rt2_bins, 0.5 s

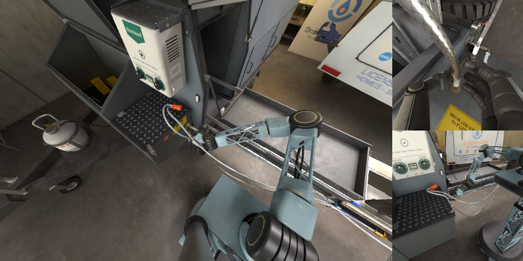R 431 556 937, 36 62 -69, -88 -1 -47, 28, tips 0 -27 176, 30 24 178, 0 24 178, -30 24 178. Base. Camera -6 244 1853, 41 31 -86, 61 -80 0

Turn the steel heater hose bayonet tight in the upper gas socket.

0 128 128 128 128 128 128 229 128 133 128 128 123 128 128 122 128 128 125 128 128 128 128
